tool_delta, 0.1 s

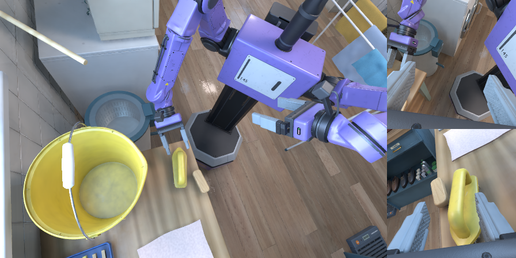R 68 687 227, 39 44 -81, -91 29 -28, 63. L 283 408 254, -44 68 59, 82 3 57, 94. Camera 1663, 17 90 40, 98 -18 0

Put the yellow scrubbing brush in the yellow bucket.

R505493506481495491501 L500500500500500500500
